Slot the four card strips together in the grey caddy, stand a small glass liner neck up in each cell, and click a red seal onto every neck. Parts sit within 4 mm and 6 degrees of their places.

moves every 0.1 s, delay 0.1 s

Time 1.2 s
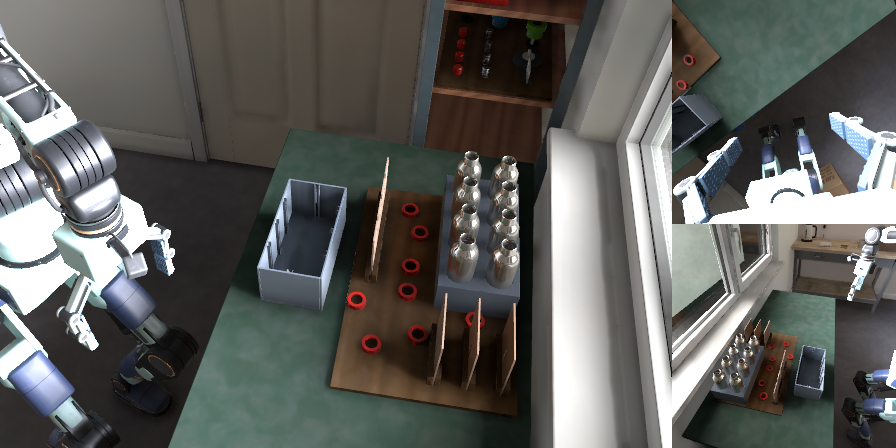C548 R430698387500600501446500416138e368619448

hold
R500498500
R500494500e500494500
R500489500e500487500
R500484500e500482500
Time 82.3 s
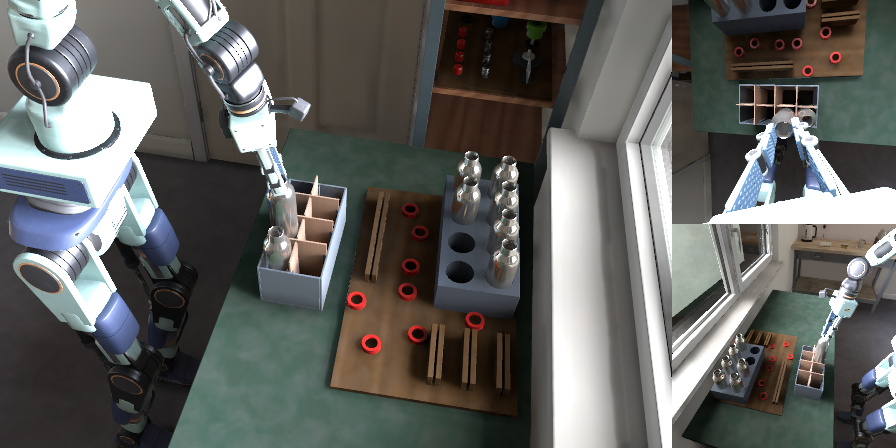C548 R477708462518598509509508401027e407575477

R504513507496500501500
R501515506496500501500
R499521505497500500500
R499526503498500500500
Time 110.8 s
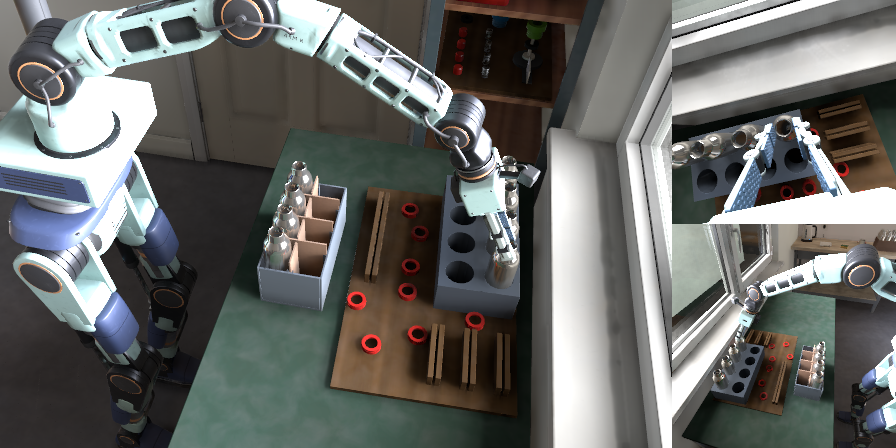C548 R578729444541591494482501402028e471631471

hold
hold
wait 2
R500492500
R500482500
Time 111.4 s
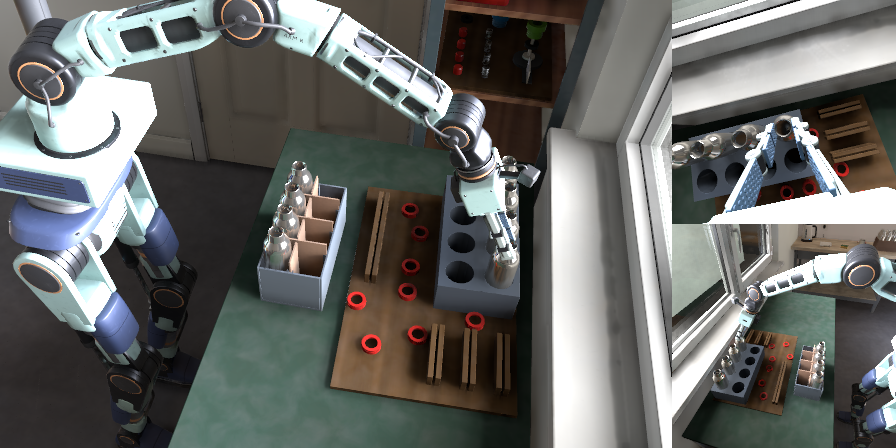C548 R577729444541591494482501402028e471630471

R500469500
R500459500
R499452500
R496450500
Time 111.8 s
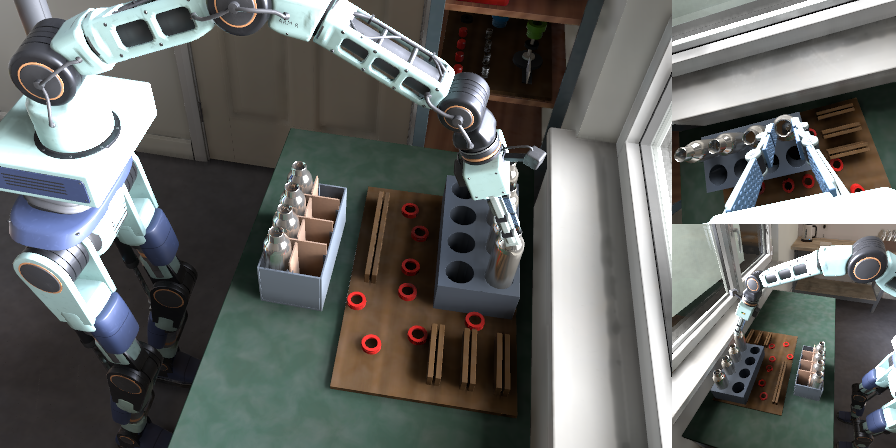C548 R578714444541591494482501402028e468623472

R487451500
R477457501
R466464501
R458473501
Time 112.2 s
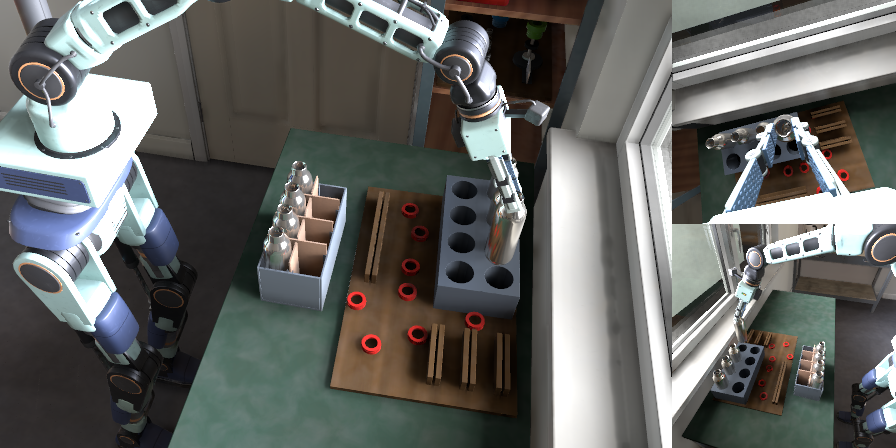C548 R570694444542591494483501402028e457606474

R453482502
R450488502
R448492502
R448495501
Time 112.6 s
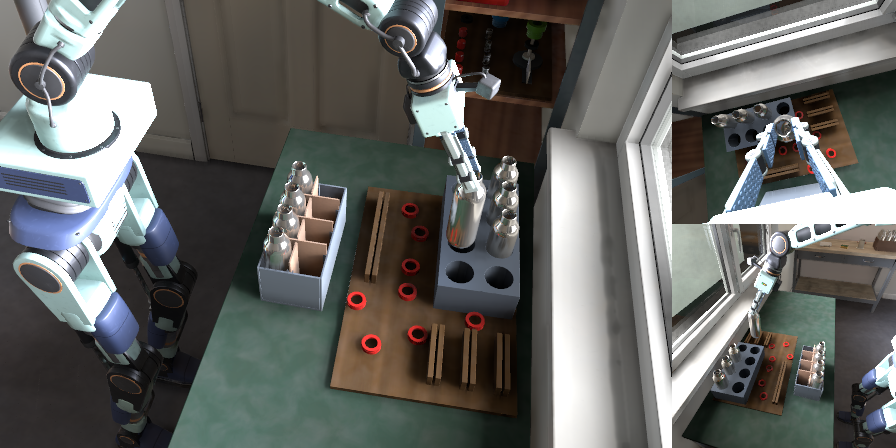C548 R552687445542590493483501402028e444593475

R449498501
R448499501
R448500501
R448501501
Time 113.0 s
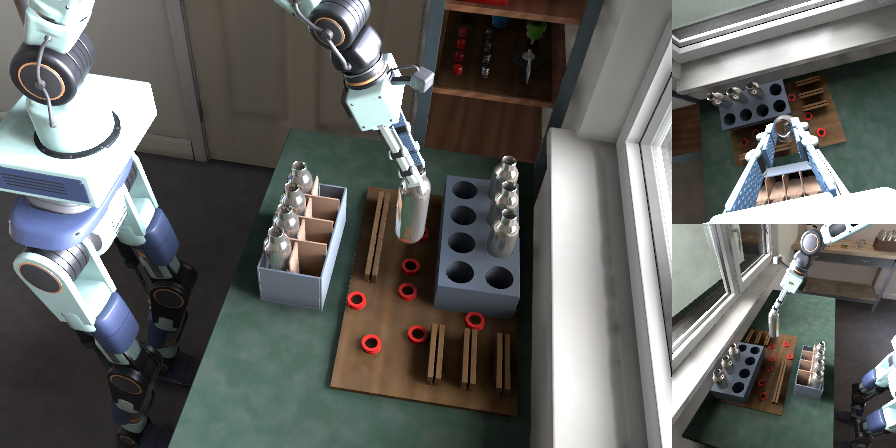C548 R529685446542591493483501401028e426581477

R448501501
R449502501
R451506501
R454511501
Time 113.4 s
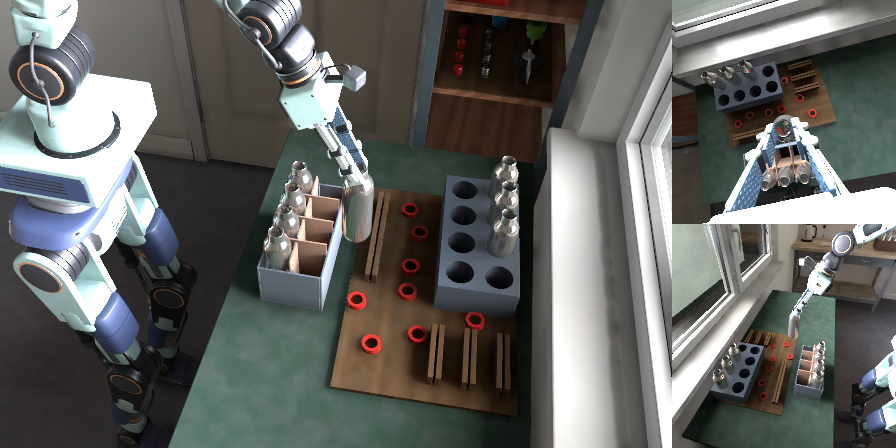C548 R503686446542591493483501401028e403574478

R464515501
R476517501
R487516500
R494512500
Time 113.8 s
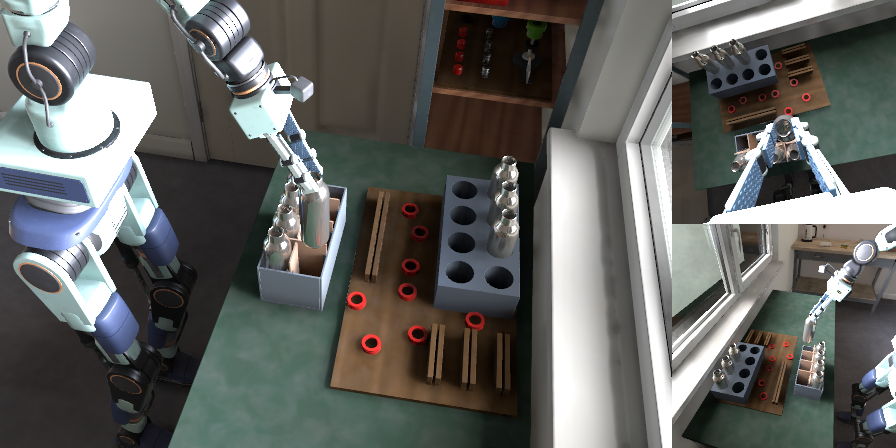C548 R489693447541591493483501401028e398573478

R498507500
R500504500
hold
hold
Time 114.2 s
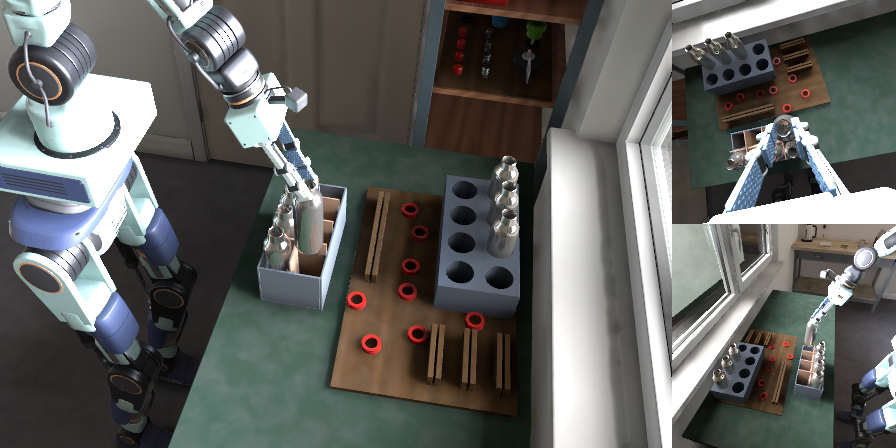C548 R488696447541591493483501402028e399573478

hold
R501505501
R501511501
R500516500
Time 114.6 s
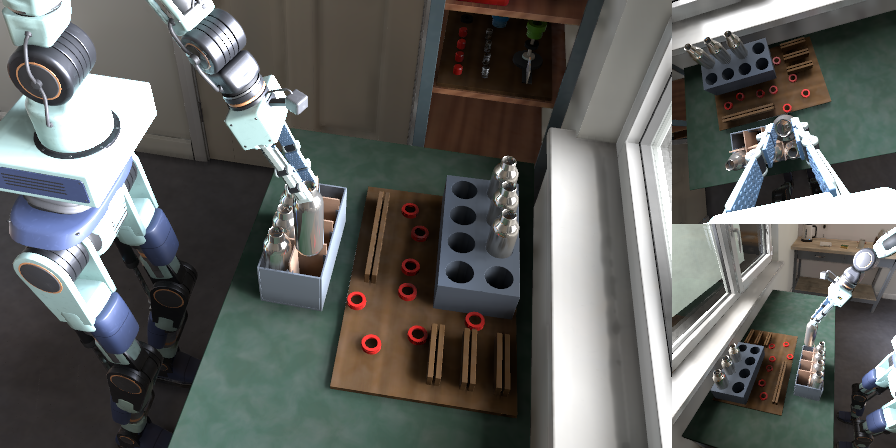C548 R488697447541591493483501401028e400573478

R499517500
R499518500
R500517500
R498516502
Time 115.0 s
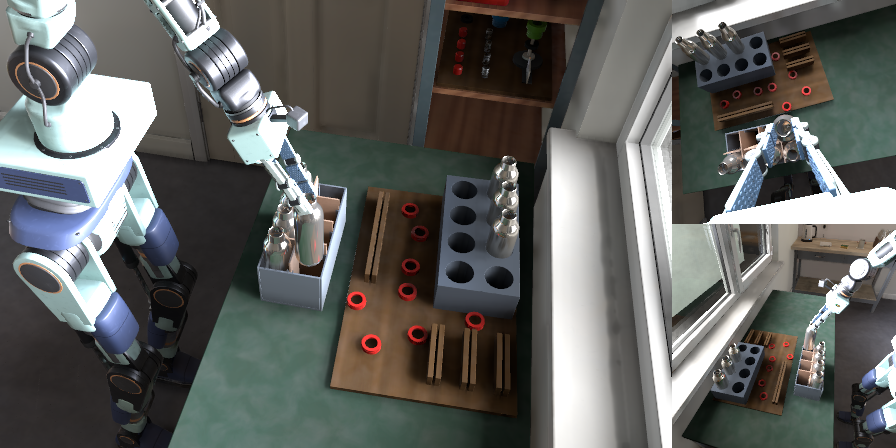C548 R488706447541591493483501401028e408575475

R496516504
R497516504
R499516501
R501517499
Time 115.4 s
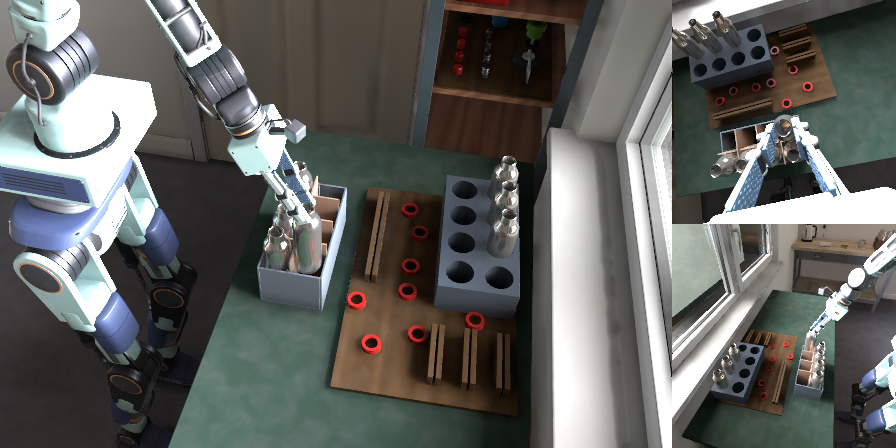C548 R487712449541591493483500402028e411576473

R501520498
R500521498
R499523499e506515452
R500522500e505519450
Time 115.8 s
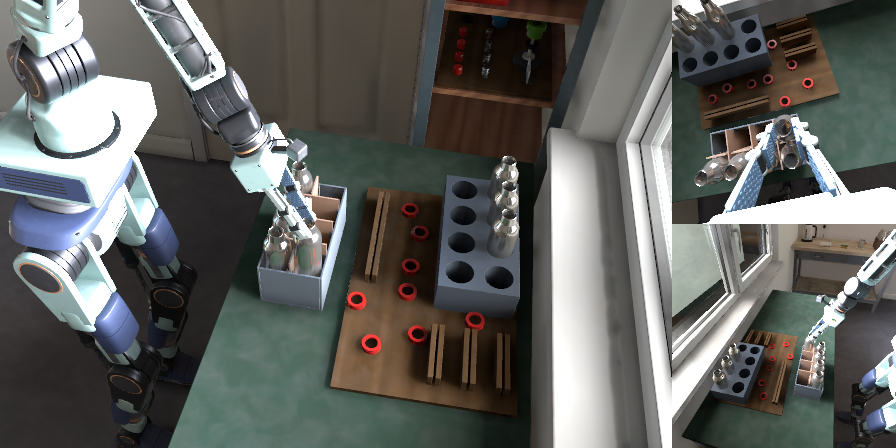C548 R487721448541591493483500402028e416580461

R501519501e505518460
R501514501e505514474
R501509501e503510484
R500505500e502506491
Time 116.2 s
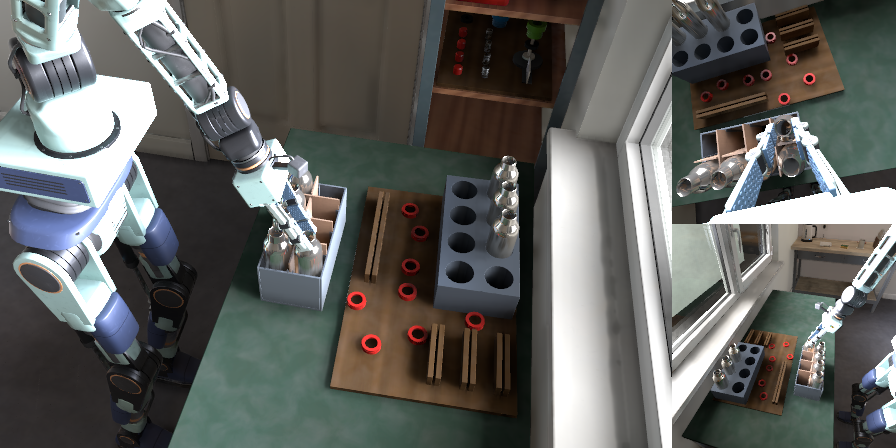C548 R488729448541591494483501401028e418587444

Re501502497
hold
hold
R500502500500500500513
hold
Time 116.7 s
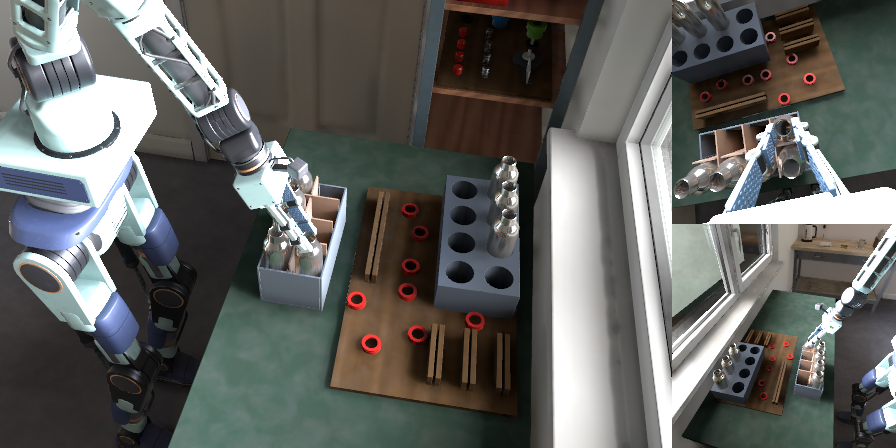C548 R488729448542591493483501401028e418588441

hold
hold
hold
hold
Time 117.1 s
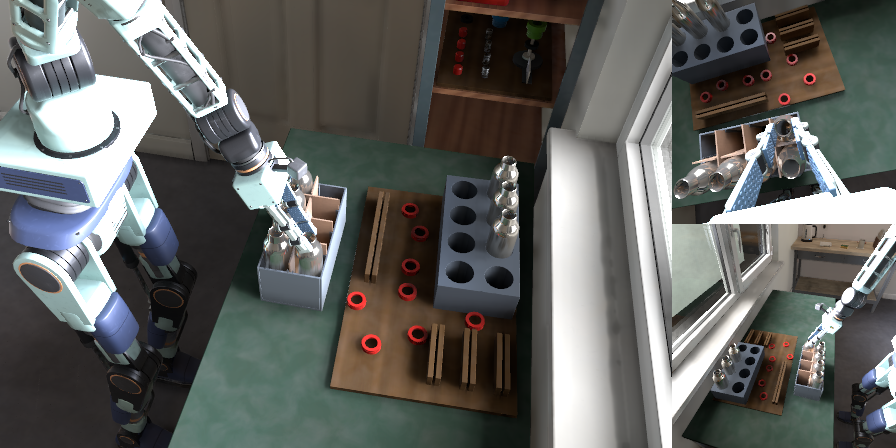C548 R488729448542590494483501401028e418589441

hold
hold
R500497500500500500504
R501490500
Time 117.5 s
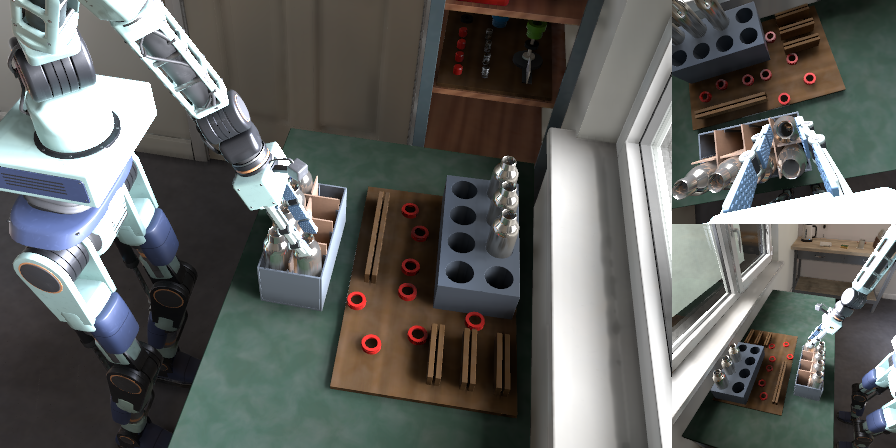C548 R488730448542591494483501401041e419589441

R502483500
R504484501
R506489501
R507492501500500501500
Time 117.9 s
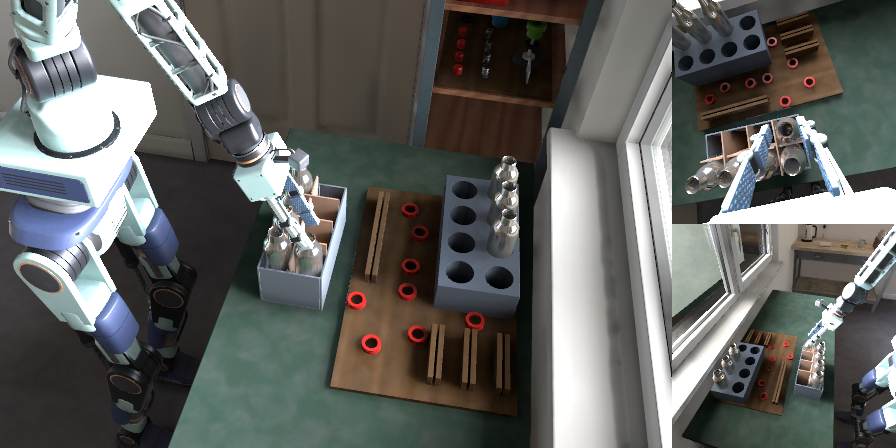C548 R489724448542591494483501401045e417583452

R507492501
R506492502
R506491501e506495533
R507490501e505496532
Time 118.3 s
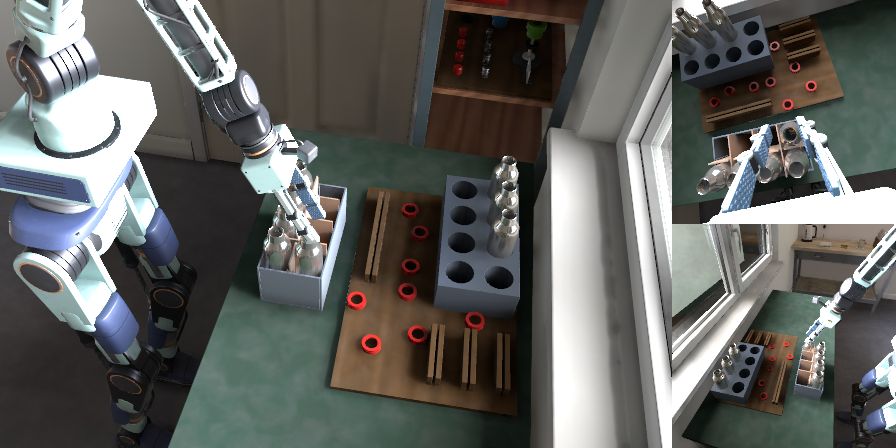C548 R492720449541591494483501401045e420580466

R509490502e504498526
R520488502e508500525
R534484504
R543485507
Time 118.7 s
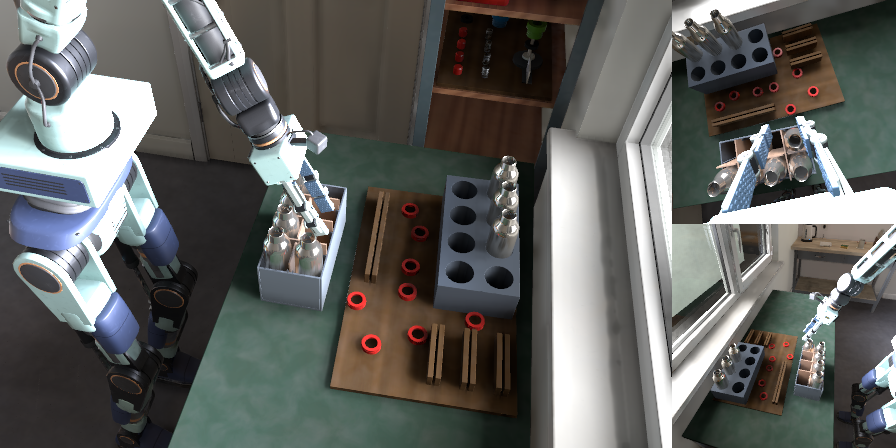C548 R497716449541591494483501401045e422580474

R548490508
R552494508
R553497509
R553499509
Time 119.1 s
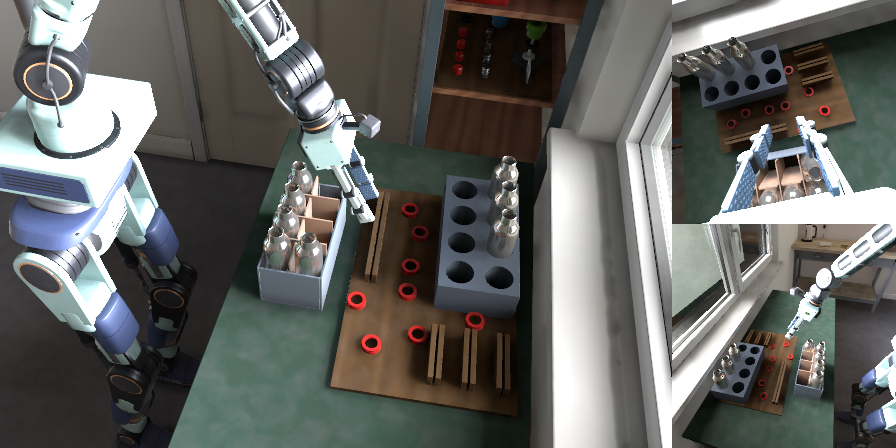C548 R520711453540591494483501402045e437588486

R552502509
R553503508
R552503508e531530511
R552503508e530533509
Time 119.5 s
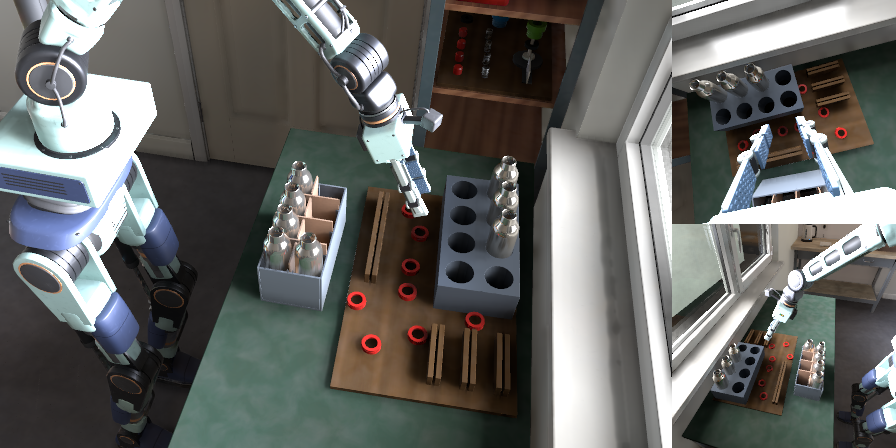C548 R541712456540591493482500402045e448596490

R553504509e530535505
R552504507e529538501
R551505507e528541498
R544509506
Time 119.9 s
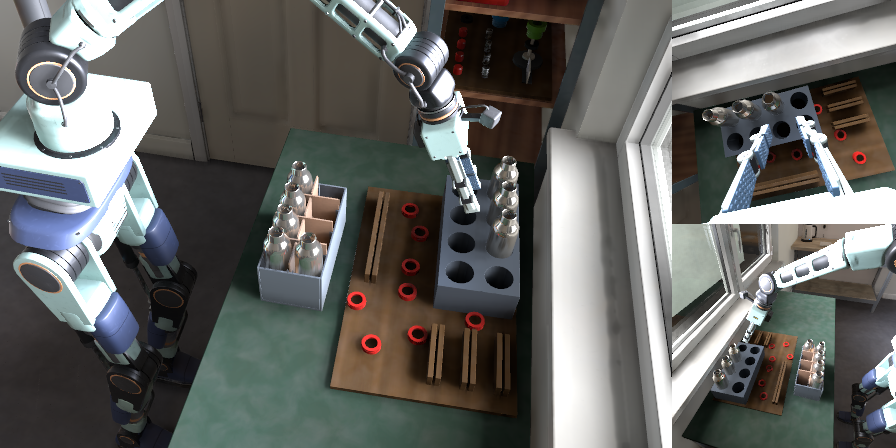C548 R567714460540592493482500402045e465618493

R535512505
R522513503
R511510501
R505507499
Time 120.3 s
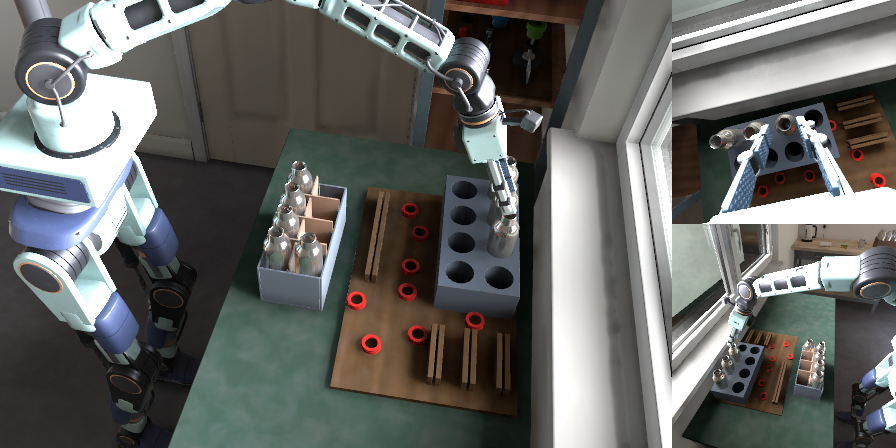C548 R580719462540592493482500402045e471630491

R502505499
R501503500
hold
hold
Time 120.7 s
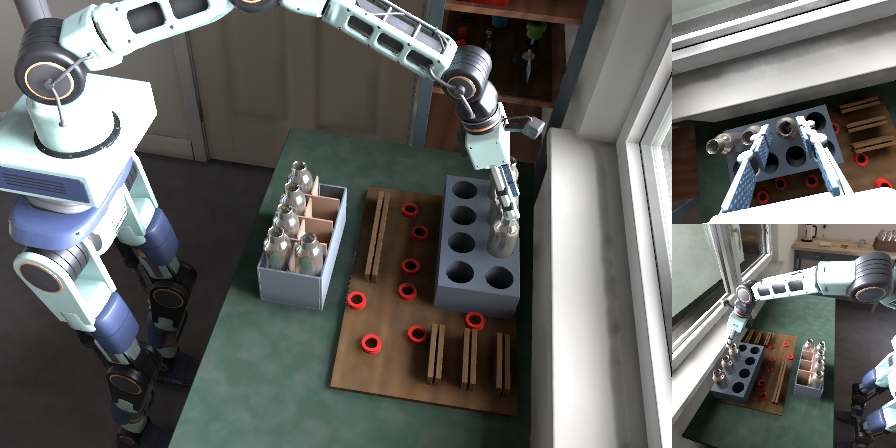C548 R581721461541591493482501402045e471631490

hold
R499506500
R499512500
R500516500
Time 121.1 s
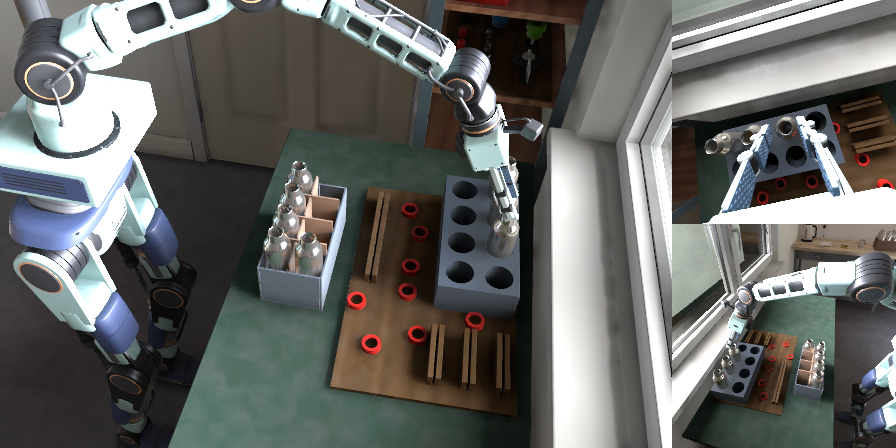C548 R580722462541591493482501402045e471631490

R500517499
R500514500
R500508500
R500504500
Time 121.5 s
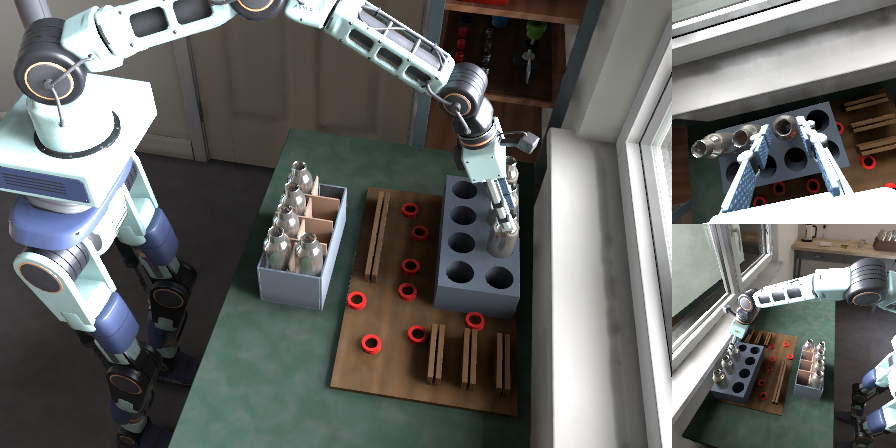C548 R580729461541591493482501402045e473634490

hold
hold
R500500500500500500476
hold
hold
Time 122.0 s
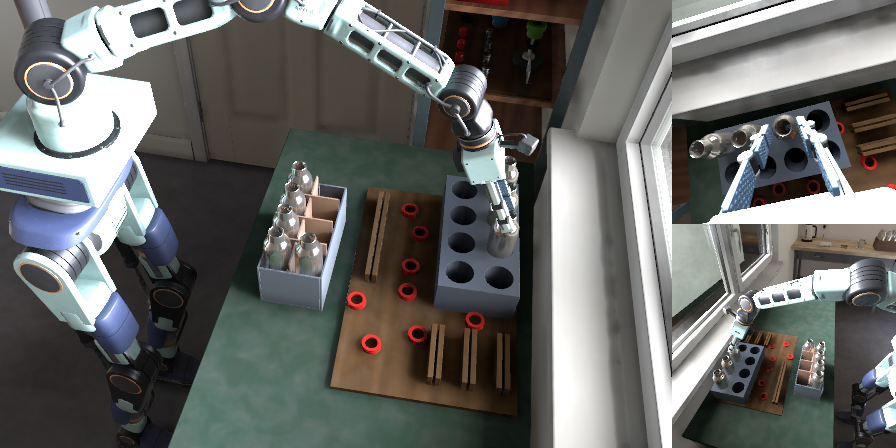C548 R580729461541591493482501402043e473635490

hold
hold
hold
R500500500500500500493
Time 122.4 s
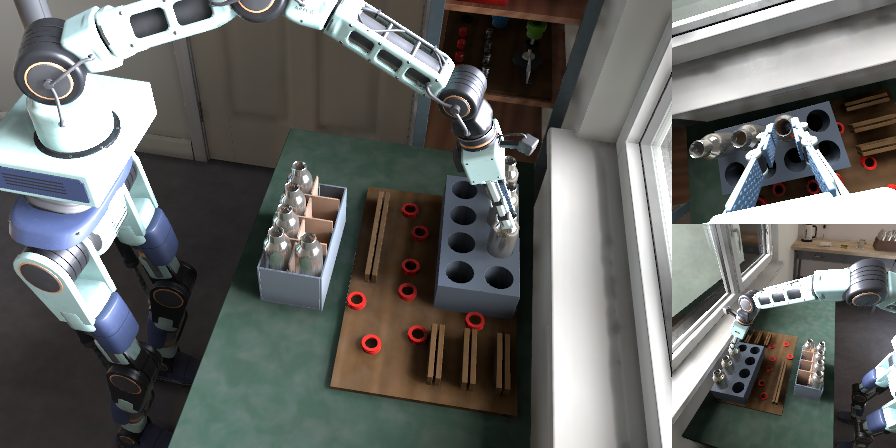C548 R580729461541591493482501402027e473635490

R500500500500500500504
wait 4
R500491500
R500481500
R500469500
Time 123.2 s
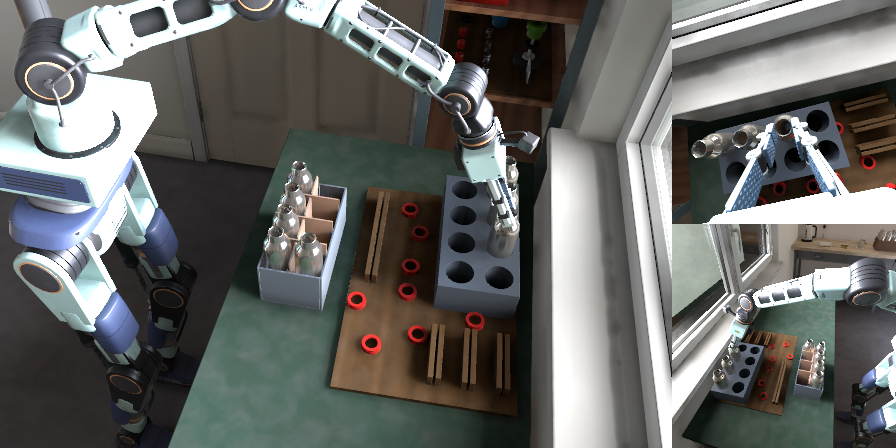C548 R580726461541591493482501402027e472633490

R500460500
R499452500
R496450500
R488451500e485471505
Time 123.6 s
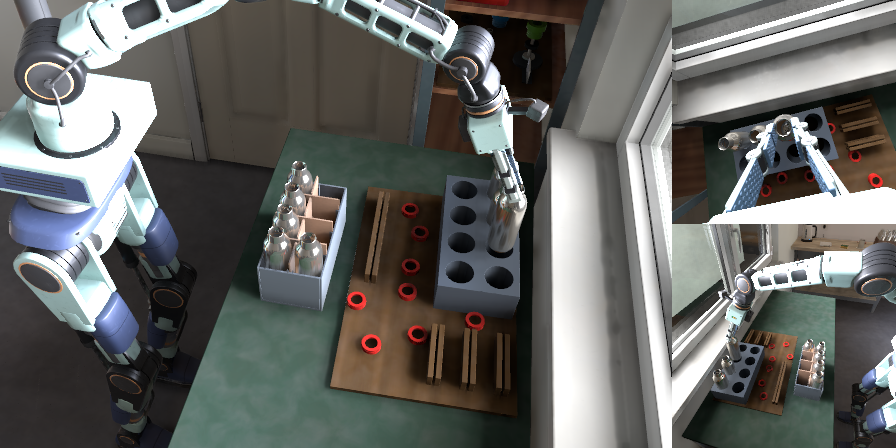C548 R580709461541591493482501402027e470626490

R477457499501500500500e479464508
R465465499e471457509
R456474498502500500500e465455508
R452483498
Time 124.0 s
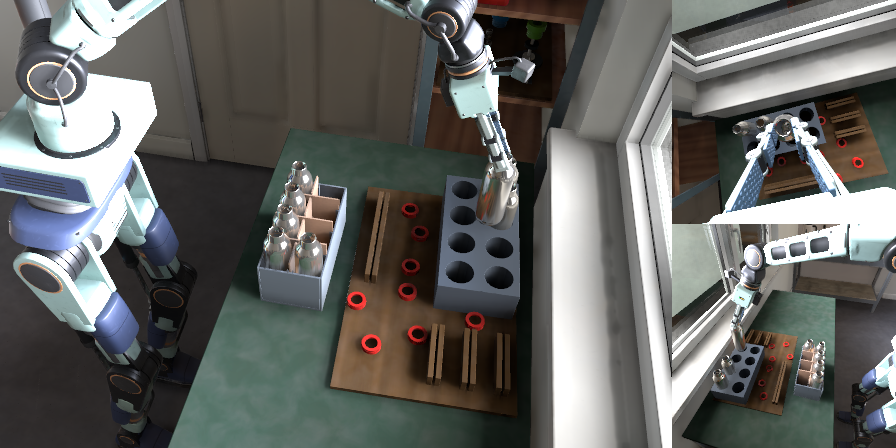C548 R566690461542591495483503402027e456605494

R450489498502500501500
R449494498502500501500
R448497498
R448499498501500501500
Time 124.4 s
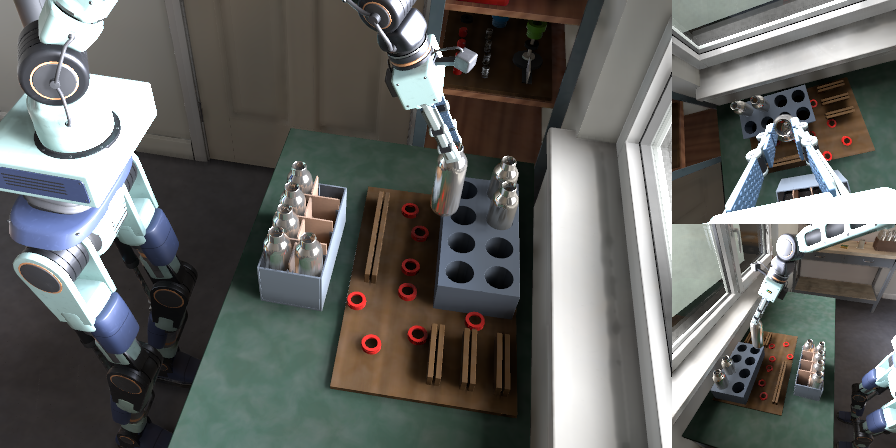C548 R543687460543590497483505402027e438589493

R448500498502500501500
R448502497502500501500
R448502498502500501500
R448502499502500501500
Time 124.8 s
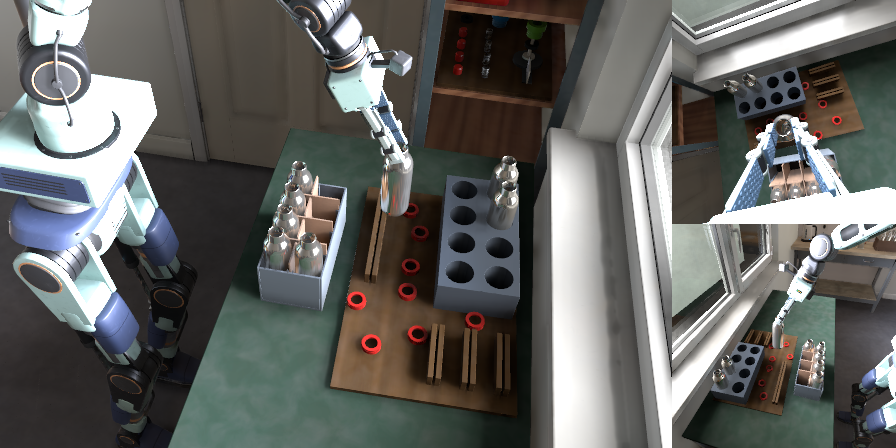C548 R523687460543590499483507402027e424581490

R449502498502500500500
R451505497502500500500
R454509498
R463513498501500501500
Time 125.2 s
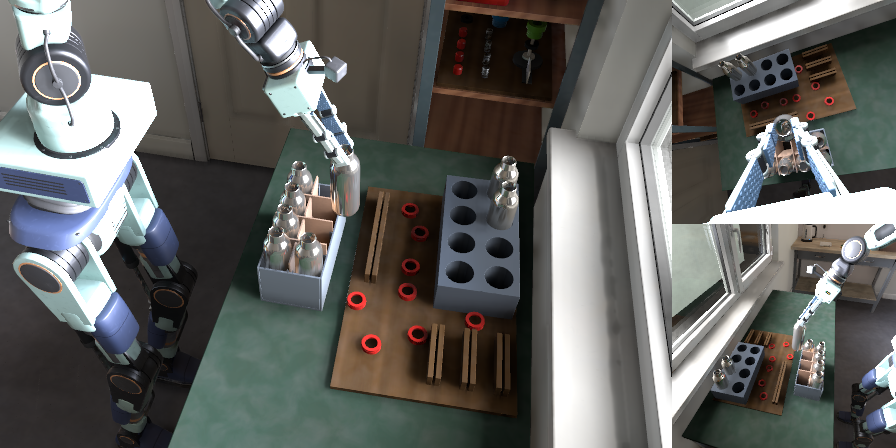C548 R501688459544590502483510402027e405574483

R474515499501500501500
R486514499
R494510499
R498507499
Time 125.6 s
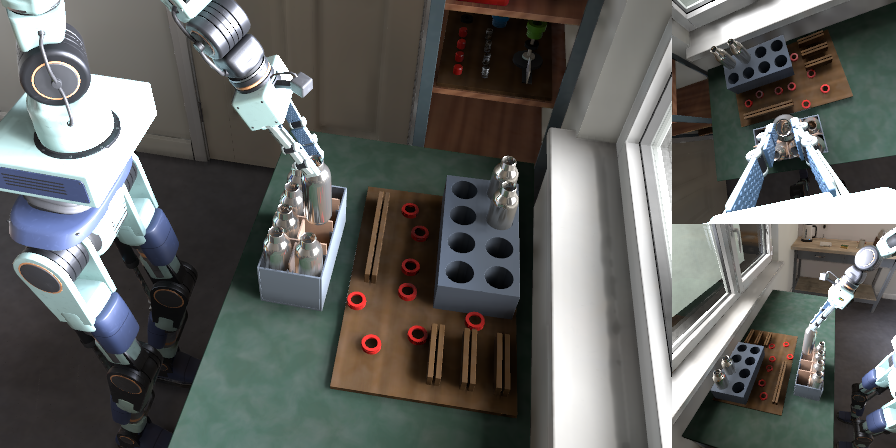C548 R491694459543590503483511402027e398573480

R500504500
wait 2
R500500500
hold
R500501500
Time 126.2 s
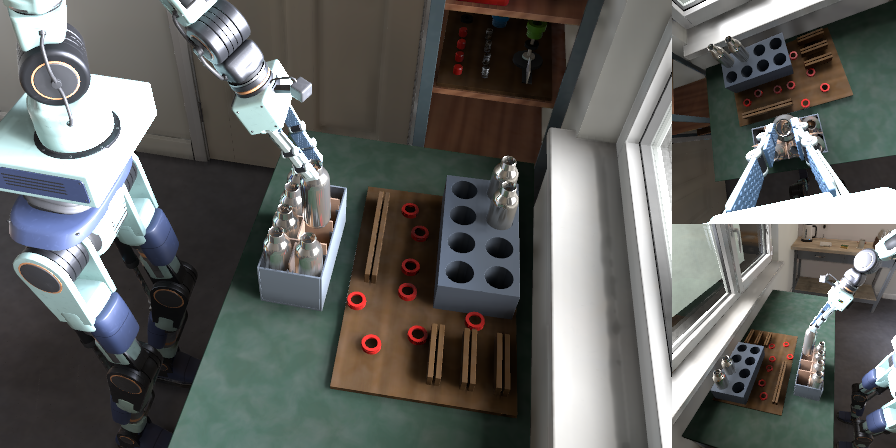C548 R490696459543590502483511402027e400573481

R500505500
R500510500
R500515500
R500517499
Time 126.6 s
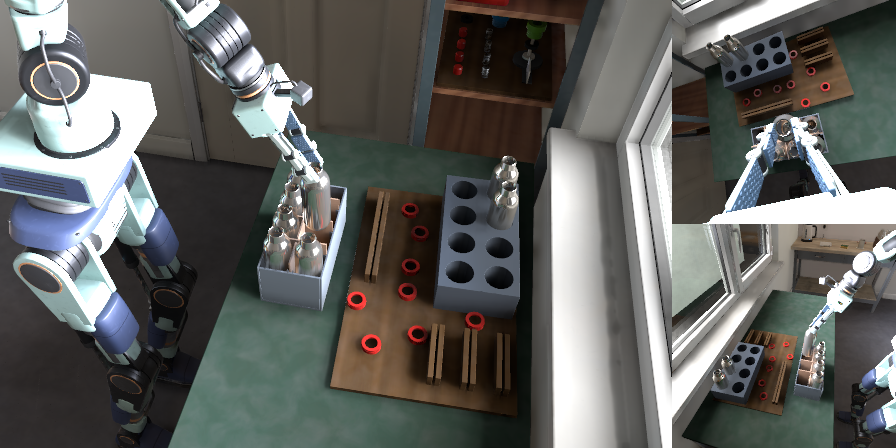C548 R490698459543590503483511402027e402574481

R500515500
R500512500
R499507497
R498503496
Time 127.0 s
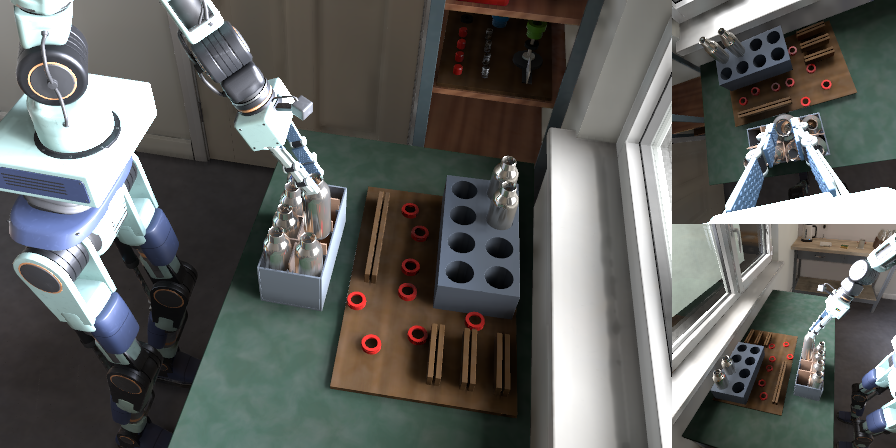C548 R491705459543590502483511402027e408575482

R499504499499500500500e505501504
R499508502497500500500
R499510507496500501500
R498511508496500501500
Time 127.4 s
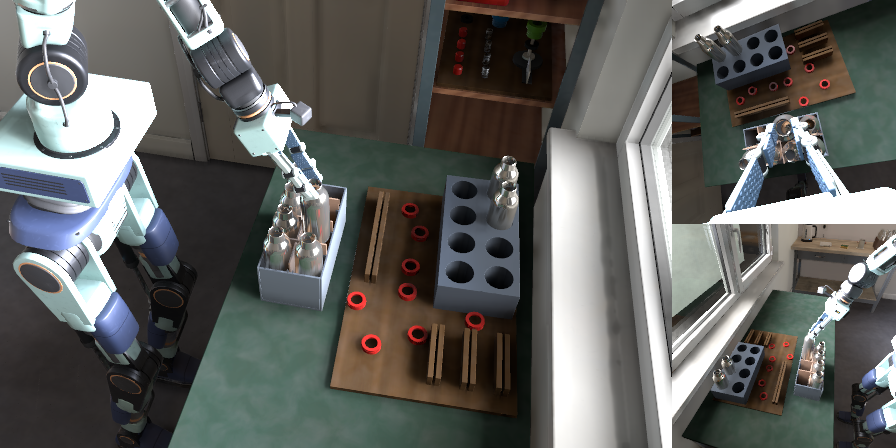C548 R490707458543590501483509402027e411575483

R499513507496500501500
R501515506496500501500
R502516504
R502515502499500500500
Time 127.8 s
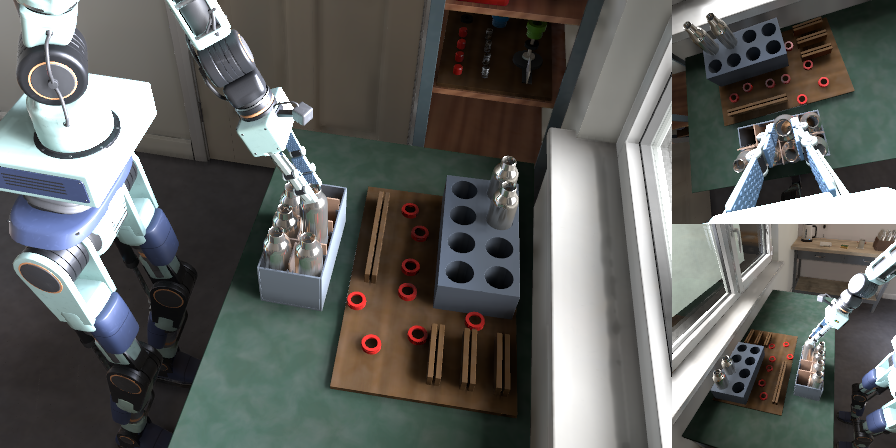C548 R490713461541591495483502402027e415577485

R501515501499500500500
R500518502
R500523501
R501523500
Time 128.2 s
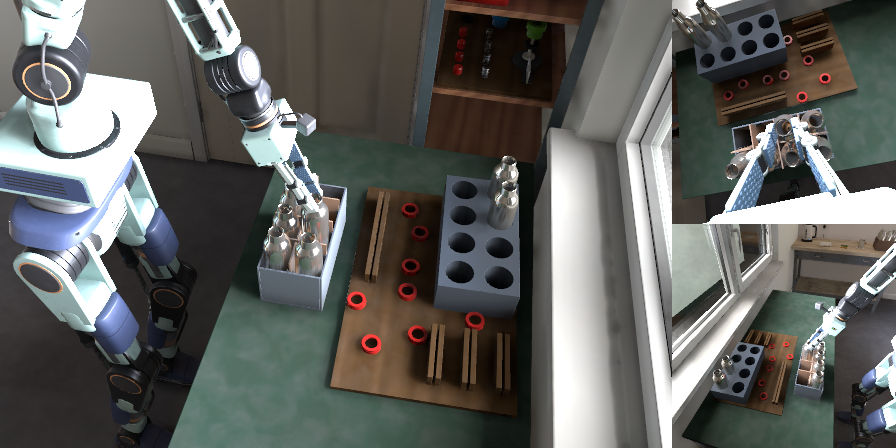C548 R490722462540591494482501402027e426581487

R501518499
R500512499
R500507499e508506504
R500504500e504503501
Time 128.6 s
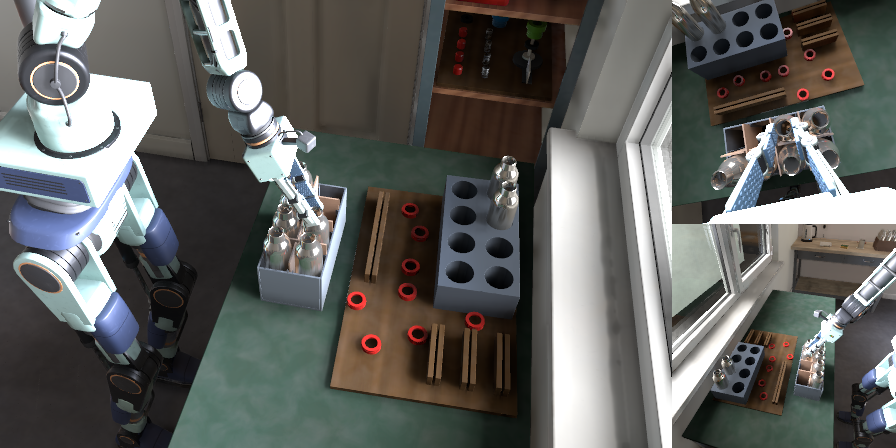C548 R490729462541591493482501402027e433586492

Re502501500
hold
hold
hold
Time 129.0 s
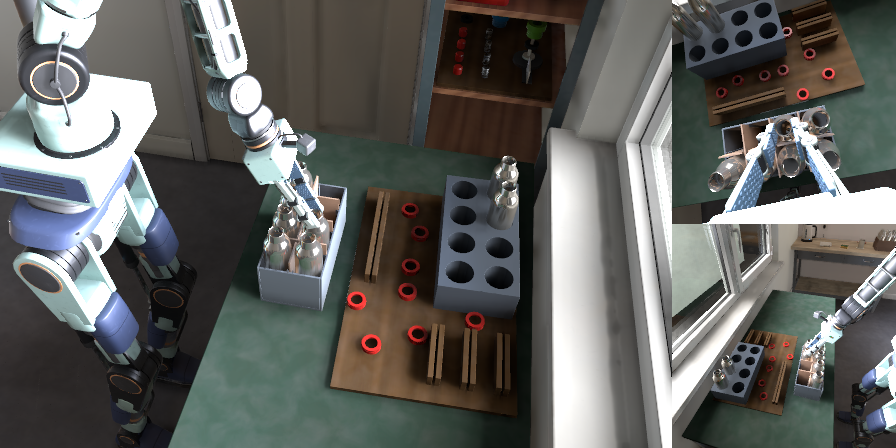C548 R490730462541591493482501402027e434586493

R500501500500500500515
hold
hold
R500501500
